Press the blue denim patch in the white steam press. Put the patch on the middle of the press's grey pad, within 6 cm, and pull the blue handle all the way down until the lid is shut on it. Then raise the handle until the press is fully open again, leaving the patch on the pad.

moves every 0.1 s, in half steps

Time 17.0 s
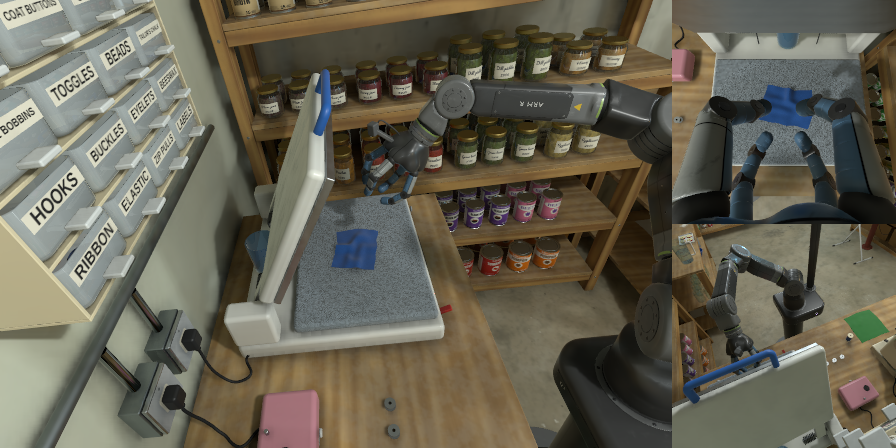C540 R507622425435576498552546572047t500469646i531500645m500531645r468500646e632590397

R523372492498500516500
R513370494500500514500i502500501
R504370495499500513500e489476483
R494370494500500512500e473480491
R487370494499500510500e457486500
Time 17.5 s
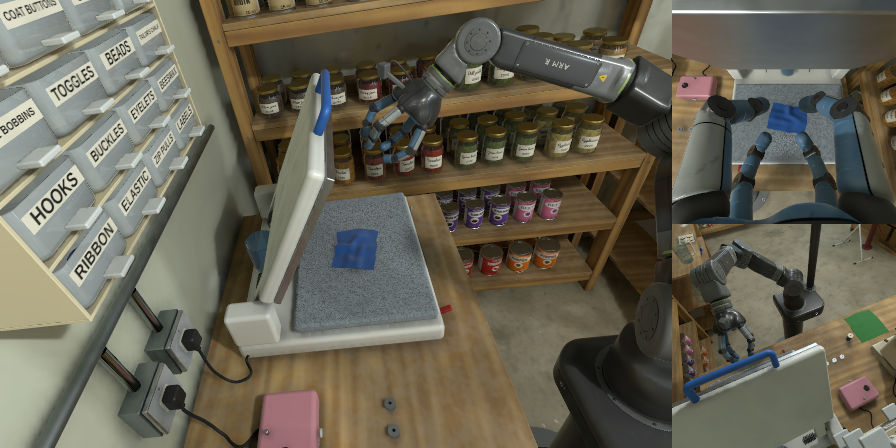C540 R509593423427569498547551572051t500466646i534500647m500534646r466500646e633586393

R483372497499500510500e444484498
R479372497499500510500
R476370496499500510500
R472374497501500509500
R455402496500500507500
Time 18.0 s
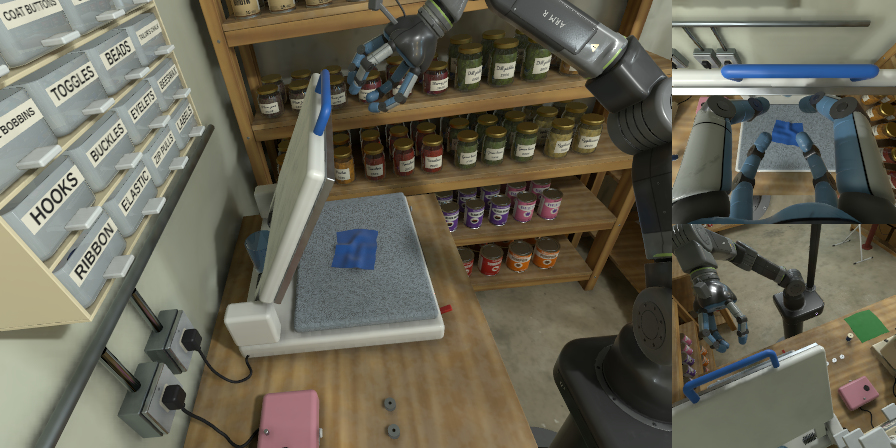C540 R504565423423564498543555572051t500466646i534500647m500534646r466500646e619581391

R433438496500500507500
R424484497
R427518498
R438538500
R447542499e482510505
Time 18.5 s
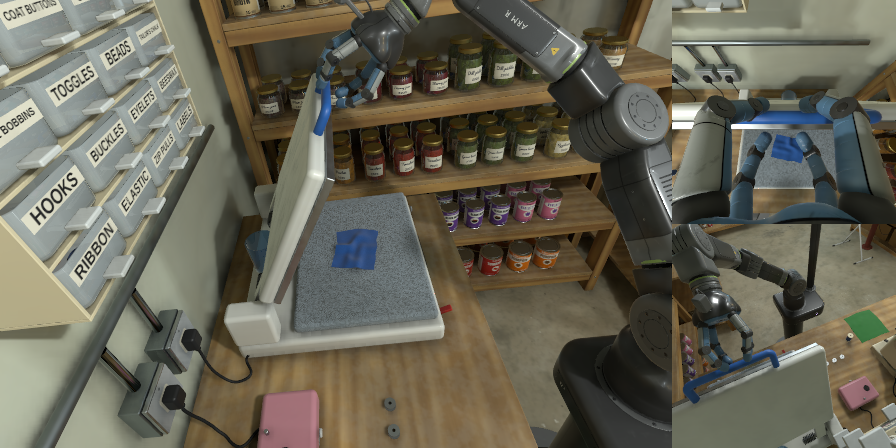C540 R489564422421562497542556572051t500466646i534500647m500534646r466500646e602581389

R457532497
R468526499
R480514499
R491508501
hold
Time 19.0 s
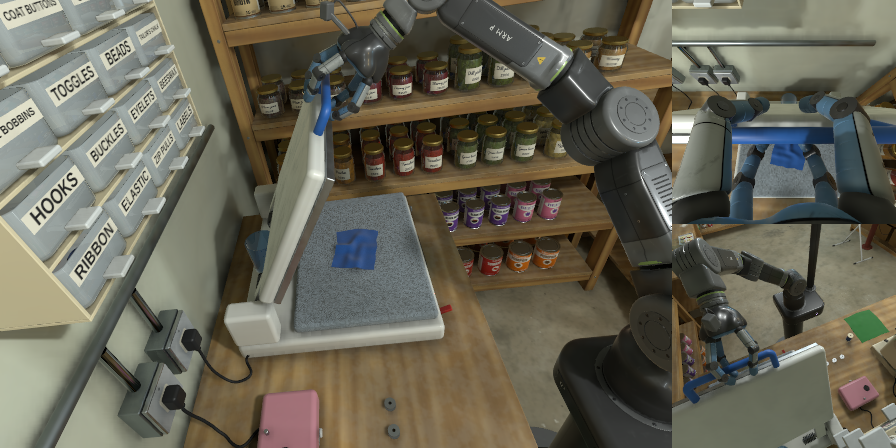C540 R483568422421562498542556572051t500466646i534500647m500534646r466500646e599582390

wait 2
Rt500502500i498500500m500498500r502500500
Rt500505500i495500500m500495500r504500500
Ri495500500
Rt500505500i495500500m500495500r504500500
Rt500505500i495500500m500495500r504500500
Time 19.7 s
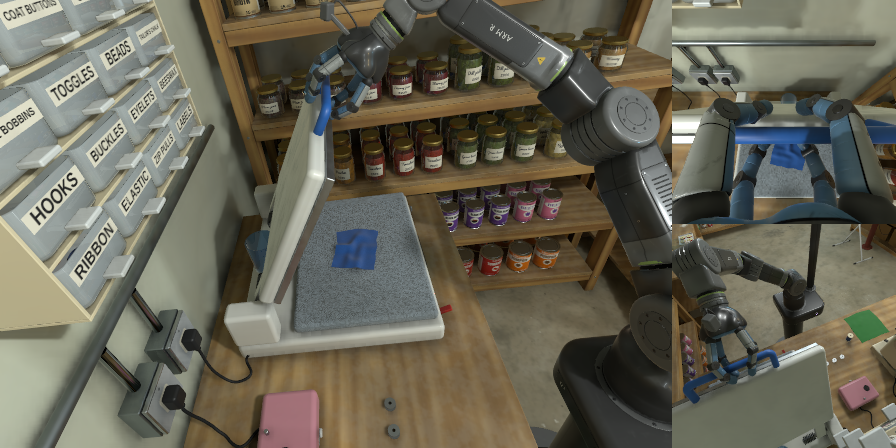C540 R483568422421562498542556572041t500472646i529500647m500529646r470500646e600583390

Rt500505500i495500500m500495500r504500500
Rt500505500i495500500m500495500r504500500
Rt500505500i495500500m500495500r505500500
Rt500505500i495500500m500495500
Rt500505500i495500500m500495500r505500500
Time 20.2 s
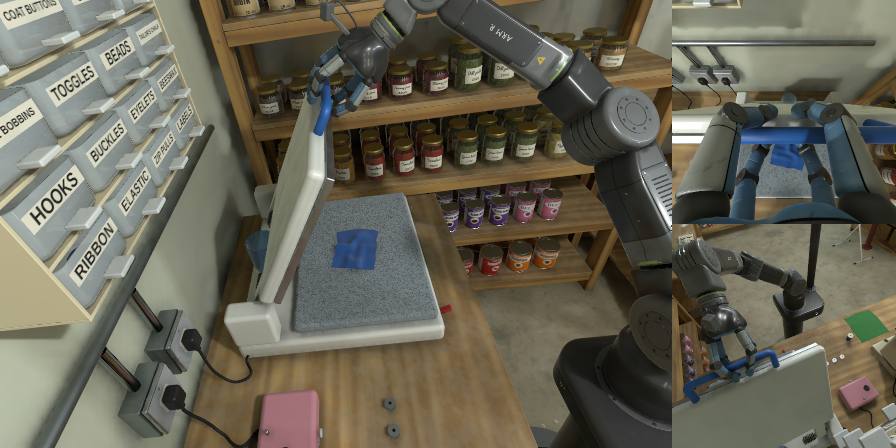C540 R483568422421562498542556572026t500480646i522500647m500522647r476500646e600583390

Rt500505500i494500500m500495500r505500500
Rt500505500i494500500m500495500r505500500
Rt500505500i494500500m500495500r505500500
Rt500505500i494500500m500495500r505500500
Rt500505500i494500500m500495500r505500500
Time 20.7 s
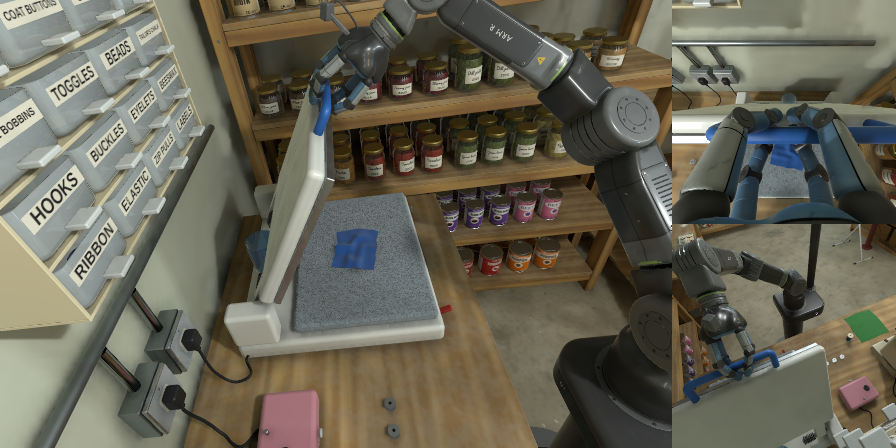C540 R483568422421562498542556572012t500487647i514500647m500515647r483500647e600583390

Rt500505500i494500500m500495500r505500500
Rt500499500i494500500m500494500r505500500
Ri494500500m500494500r505500500
Ri494500499m500494500r505500500
Rm500494499r506500500
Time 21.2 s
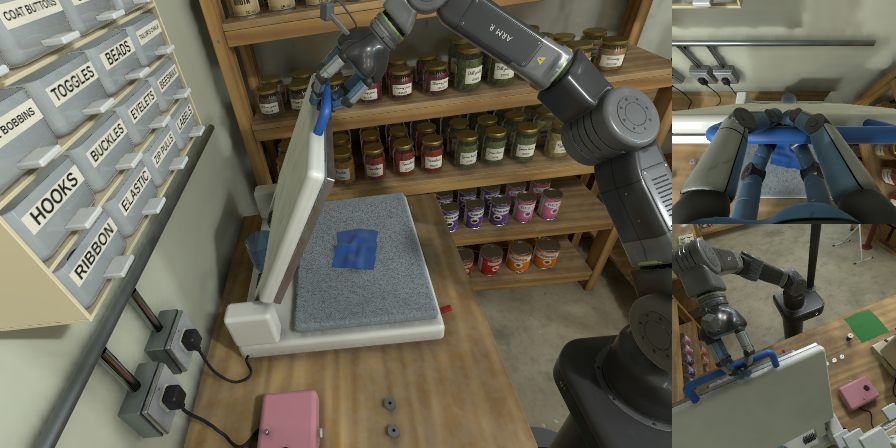C540 R483568422421562498542556572007t500486647i508499648m499509648r489500647e599583390

Rr506500500
Rt500501500m501496498r505500499
Rt500508496i486501492m501486492r512501493
Rt500502499i496501498m500495498r505501498
Rt500502499m500497498r503501498
Rt500506497i488502493m500488493r512501494
Rt500510495i482501490m500482490r518501490
Rt500510495m500482490r517501490
R503500501
R514506500
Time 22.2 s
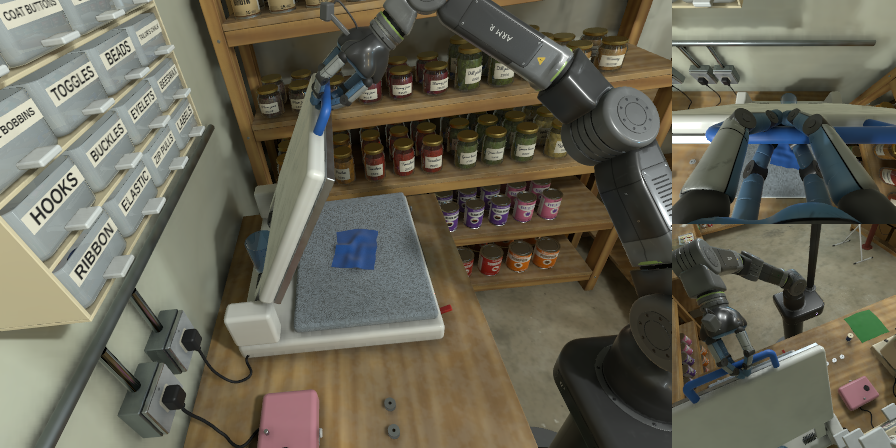C540 R484568422421562498542556572003t500488646i506498647m500507647r493498647e600583390

R530514502t500511494i480502488m500480488r519502489
R557532503t500513492i477502485m500477485r522502486
R582550504t500515491i475502483m500475483r525502484
R599566505t500517490i472502480m500472480r527502481
R603576504t500518489i470502477m500470477r529502478e640526513
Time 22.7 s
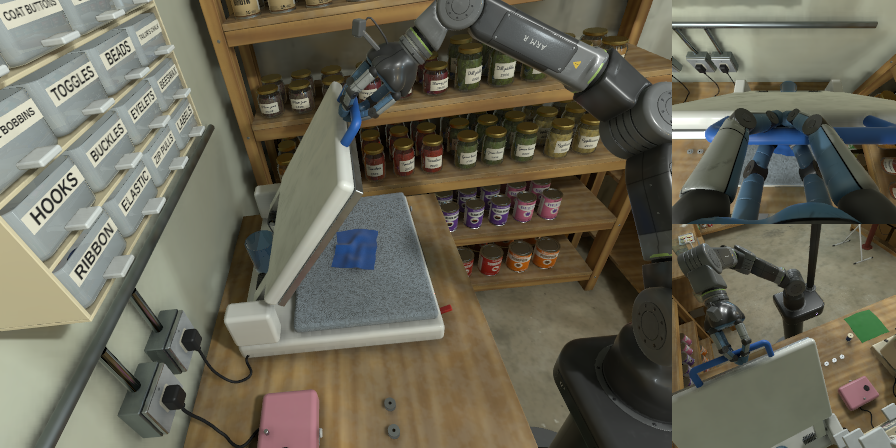C540 R498578422421561498542556572001t500489646i506498647m500507647r493498647e618584394

R602584502t500519488i469502476m500468476r531502477
R599590502
R595596502r530502477
R590598503
R583602503t500517490i472502479m500471479r528502480
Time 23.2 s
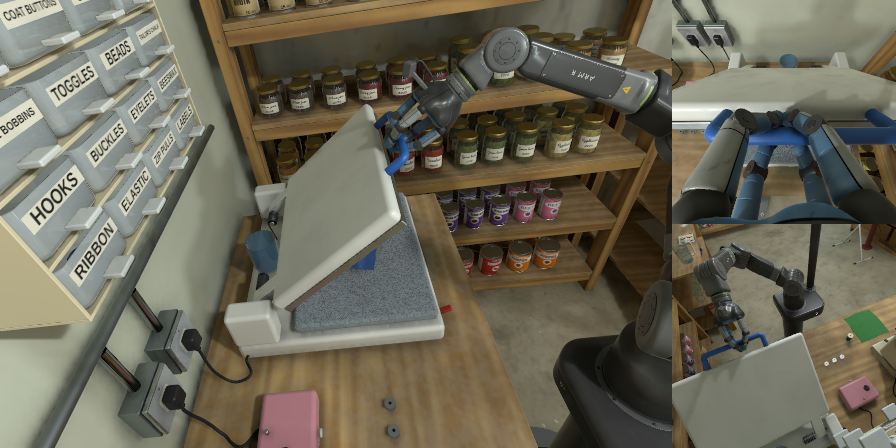C540 R518598423421561498542556572001t500490645i506498647m500507647r493498647e645594395

R578606502t500513492i476502483m500475483r524502484e589556487
R570610502t500515490i473502480m501472480r527502481e583556484
R565614501t500517489i470502477m501469477r529502478e574556482
R559618502t500518489i469502476m500468476r531502477
R553620501t500518489e561548477
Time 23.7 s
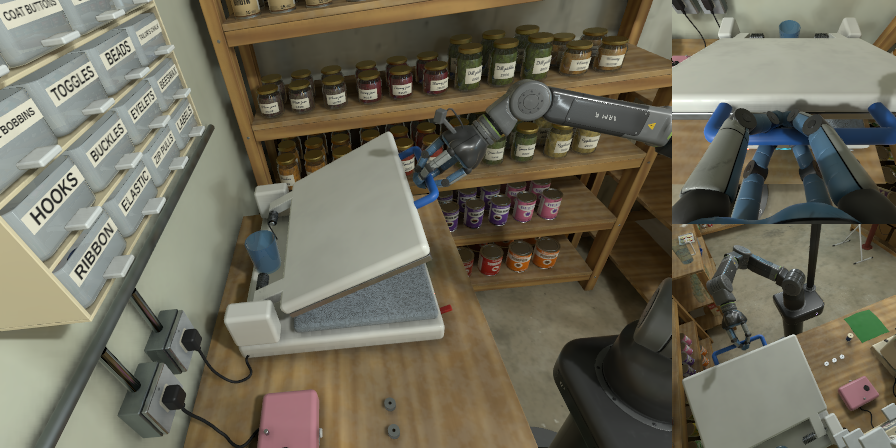C540 R533623423421561498541556572001t500490645i506498647m500507647r494499647e663607392

R546622501e552532470
R540624500e544518469
R533626500e533512474
R527626501e525518484
R519618500e515510490
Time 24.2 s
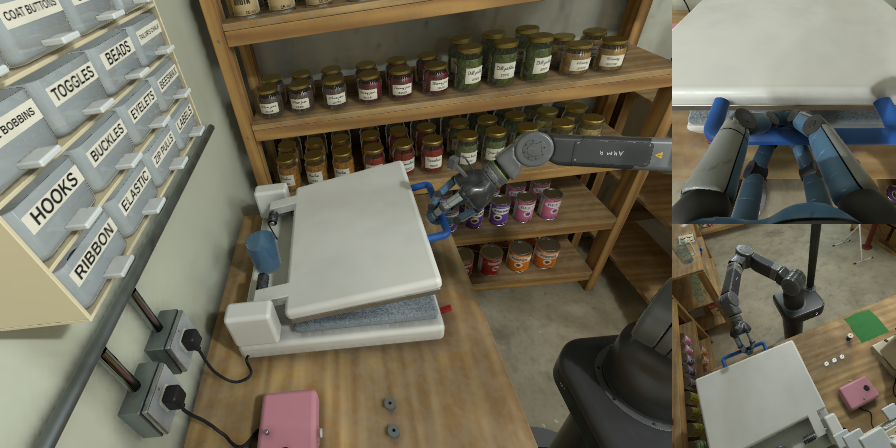C540 R540651423421561498541556572001t500490645i506499647m500507647r493499647e672612386

R514604500e507506496
R508582502m501468475r530503477e501506502
R506564501e501510504
R503546501
R503534501
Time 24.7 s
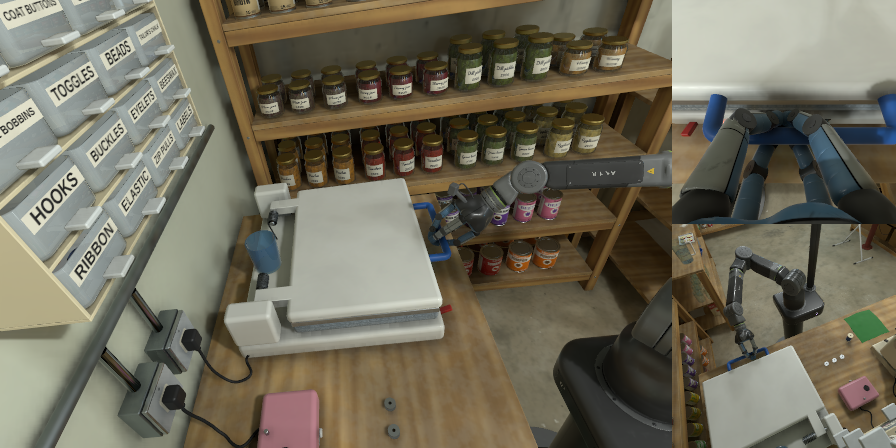C540 R541666424421561498541556572001t500490645i506498647m500507647r494498647e673615387

R503522501m500469476
Rr530502477
Rt500520488i469502476m500469477
hold
hold
R507498500
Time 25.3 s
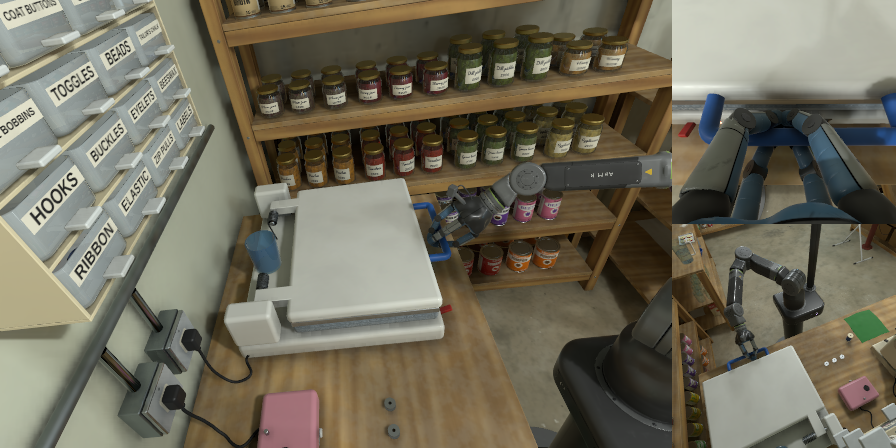C540 R541667424421561498542556572001t500489646i506497647m500506647r494497647e673615387

R507476500
R506440501
R499402503e500468486
R492376503t500519488m500469476e491456487
R485366503e483450492
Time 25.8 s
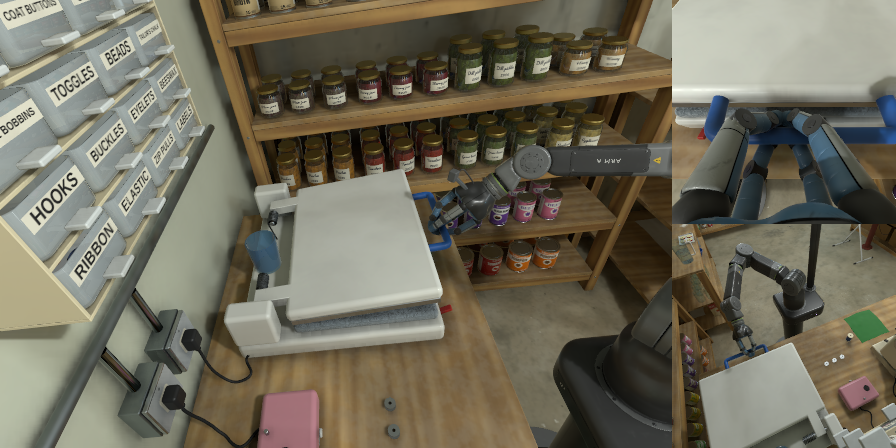C540 R541654423421562498542556572001t500489646i506498647m500506647r494498647e672610385

R477364501e475452498
R469364501e466452503
R462366501e459450507
R455368501e452462517
R447370499e444470527
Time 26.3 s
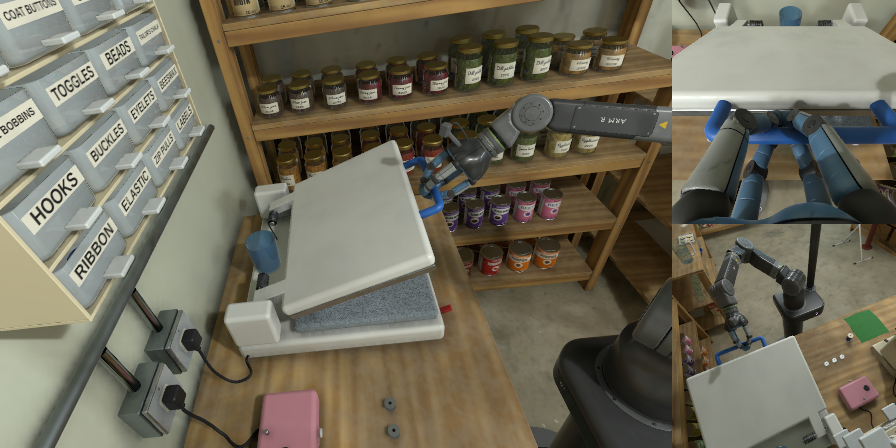C540 R534626423422562498542555572001t500489646i506498647m500506647r494498647e665599386

R441374498e436470530
R434378498t500514492i476501483m501476483r524501484e425474535
R430384498t500513492i477501484m501476484r523501485e417470530
R424388497e410462523
R420394498e402452511
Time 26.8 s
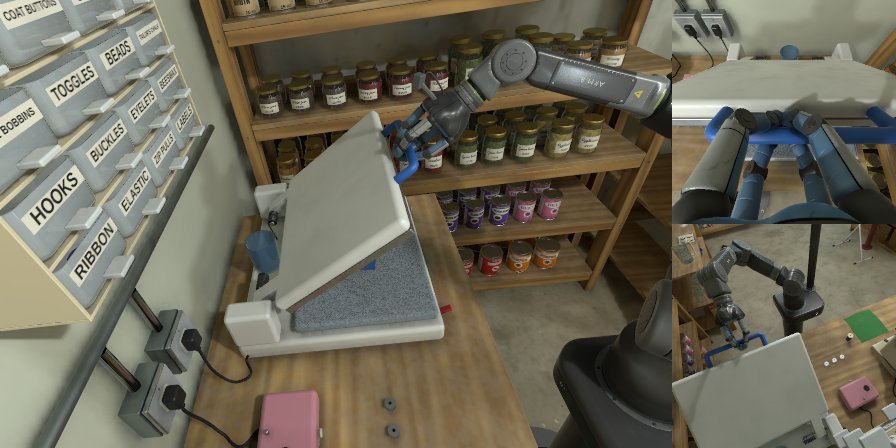C540 R520600423422562498542556572001t500489646i506498647m500507647r493498647e648593392

R412396498e393462512
R408402498e383472515
R402408497
R400414496t500515492i475501483m500475483r524502483
R404426496t500514492i477501484m500476484r523502484
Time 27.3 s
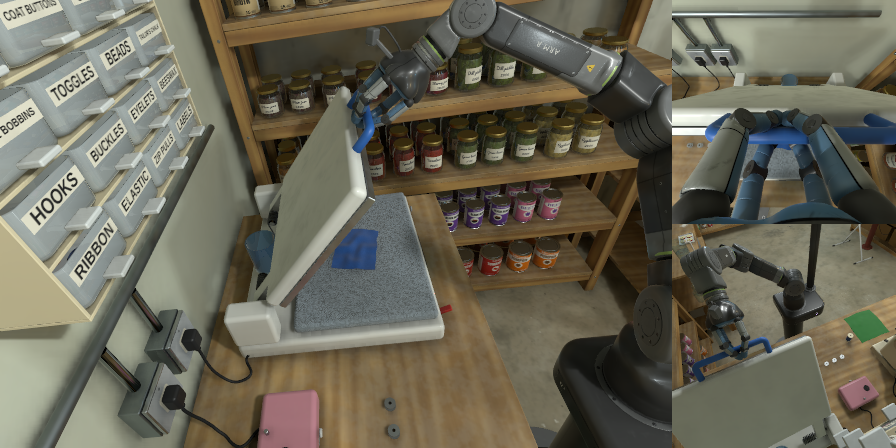C540 R499579422422562497542556572002t500489646i506498647m500507647r493498647e622585394

R414438497t500515491i474501481m500473481r526501482
R431452497t500517489i471501478m500471478r528501479
R447464499t500519488i469501476m500468476r531501477
R461476499
R474482500
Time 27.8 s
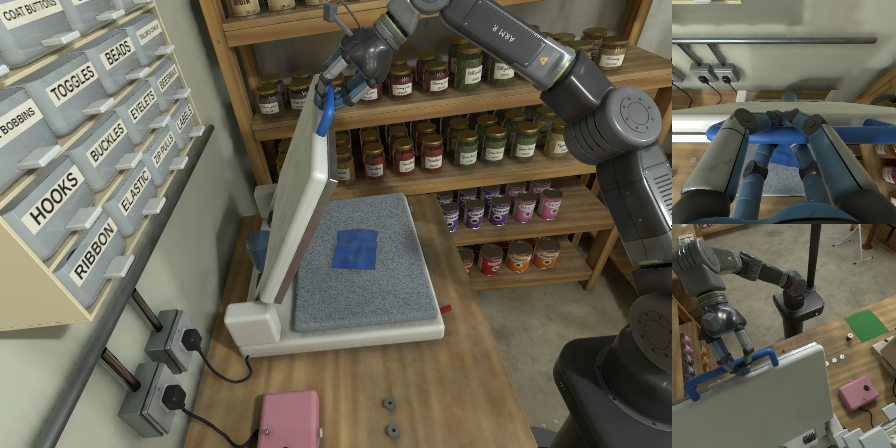C540 R484569422422562497542556572001t500489646i506498647m500506647r494498647e600583390

R484488501
Rt500519488i469502476m500469476r530502477
Rr531501477
R494494499m501468476
hold
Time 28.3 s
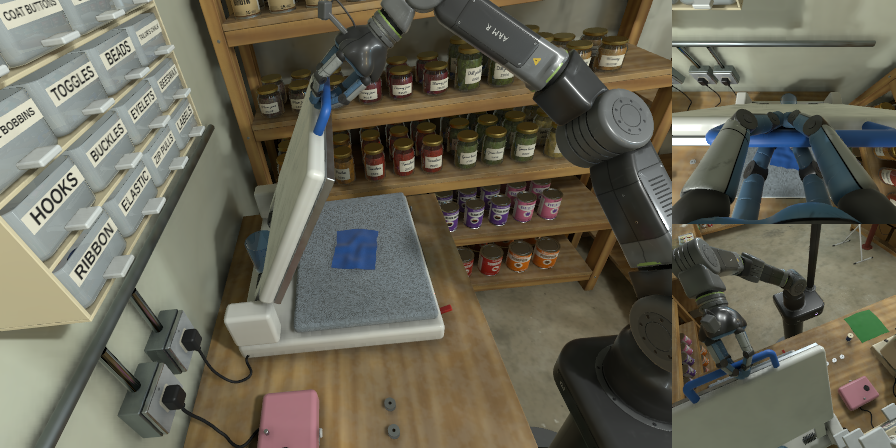C540 R483568422422562498542556572001t500491645i505500647m499508647r493500647e597583389

Rt500517489i471500477m501468476r531500477
Rt500508493i483500486m501481485r519500486
Rt500489499i510500498m501506496r493500497
Rt500481501i523500500m502523499r480500499
Rt500476502i528501501m502527500r475499500
Rm502528501r472499501
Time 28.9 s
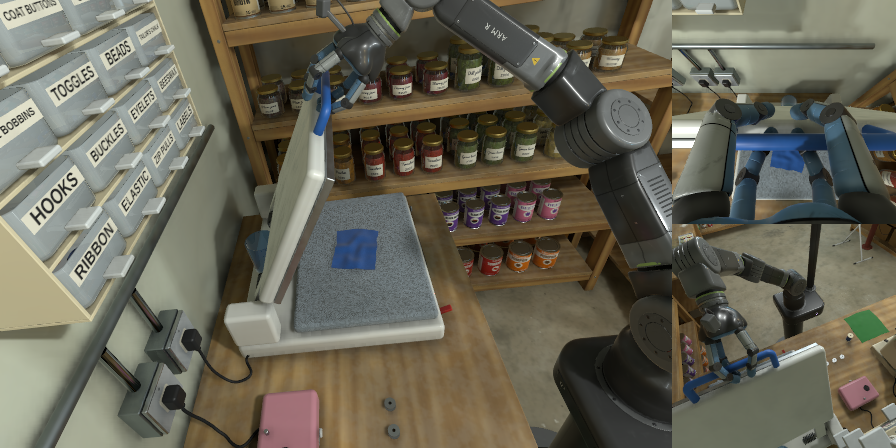C540 R482567422421561498541556572041t500471646i526500646m500528646r474500645e597583389

Rt500492501i513500501m500512501r485500501
Rm500503501r495500501
R503500501
R513492501m500498500
R529480500t500496500i504500500m500502500r498500500
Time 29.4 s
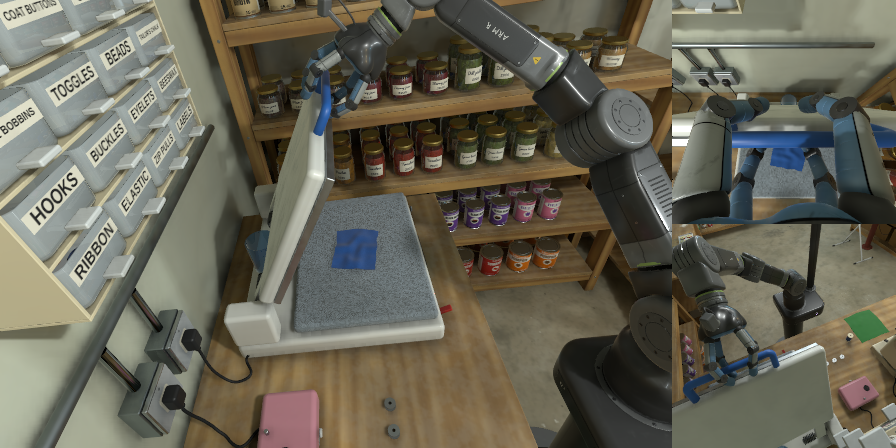C540 R483566422421562498542556572053t500466646i534500647m500535647r465500646e597583389

R556462502t500491500i509500500m500508500r492500500
R580448502t500486500i514500500m500514500r486500500
R593450503t500487500i514500500m500514500r486500500e559478492
R590460503e565480493
R570476502
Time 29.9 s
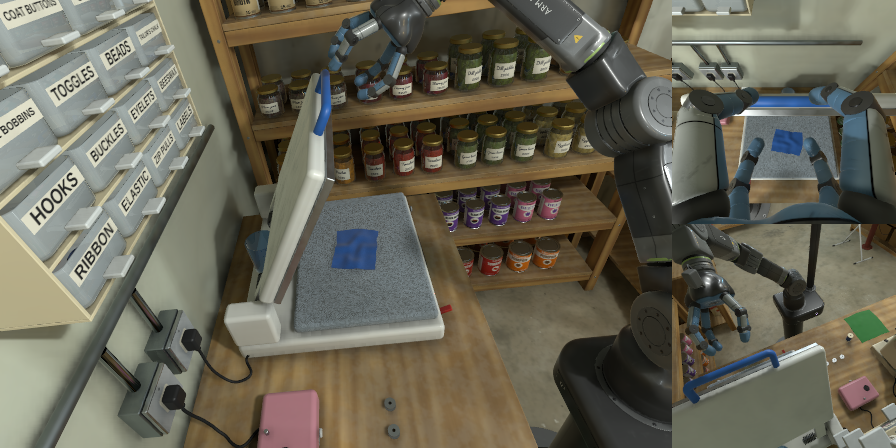C540 R500557422421561498542556572083t500451646i549500647m500550647r450500647e607579388

R548486500
R523494499
hold
hold
hold
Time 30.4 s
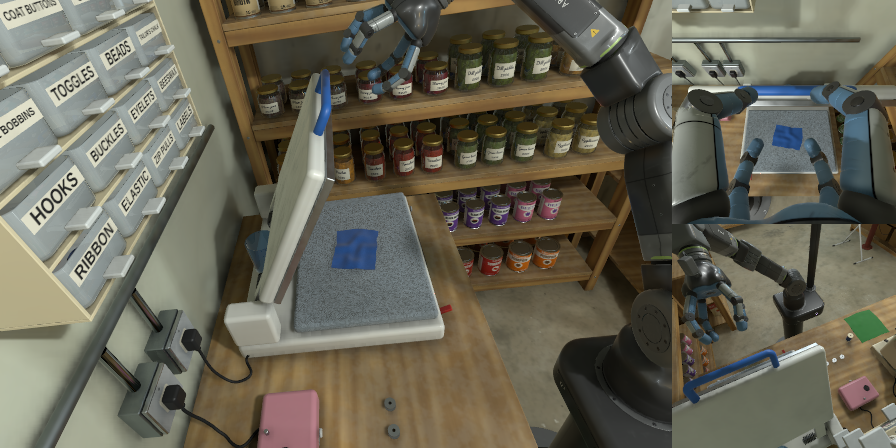C540 R505556422421562498542556572084t500450646i550500647m500551647r449500646e612578388

hold
hold
hold
hold
hold
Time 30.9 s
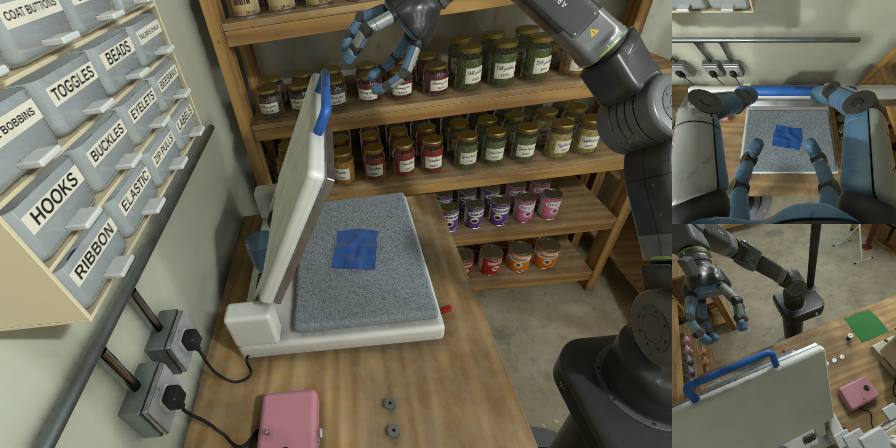C540 R505556422421562498542556572084t500450646i550500647m500551647r449500646e612578388

done
